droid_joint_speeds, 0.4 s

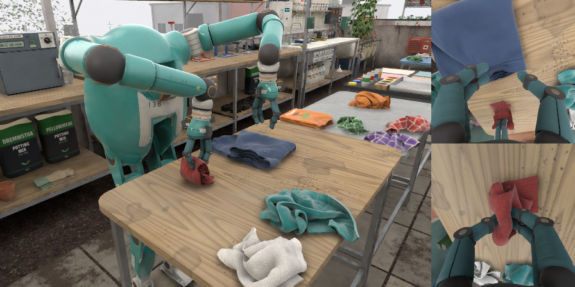R joints 96 36 -93 105 86 -83 -4, 390 -74 873, 2 -22 -97, -5 97 -22, 8, tips 0 -12 144, 12 14 145, -12 13 145. L joints 103 68 -98 108 -79 71 44, 440 221 952, 0 0 -100, 97 -23 0, 49, tips 0 34 146, 12 -33 147, -12 -32 147. Torso joints 482. Base. Camera 1054 -641 1317, -65 65 -39, 71 71 -1

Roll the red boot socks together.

[0.12, -0.51, -0.12, -0.42, 0.10, -0.39, 0.07, 1.00, 0.000, 0.000, 0.000, 0.000, 0.000, 0.000, 0.000, 0.000, 0.000, 0.00, 0.00, 0.00, 0.00, 0.00, 0.00, 0.00, 0.61, 0.000, 0.000, 0.000, 0.000, 0.000, 0.000, 0.000, 0.000, 0.000, 0.000, 0.000, 0.000, 0.000]
